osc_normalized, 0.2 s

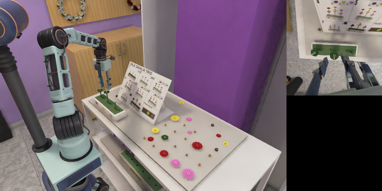R 401 320 207, 0 1 -100, 26 -96 -1, 52. Base. Camera -136 -698 819, 55 65 -53, 75 -66 -4

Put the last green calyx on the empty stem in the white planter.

[0.020, -0.114, 0.149, 0.000, 0.000, 0.000, 0.20, 0.000, 0.000, 0.000]
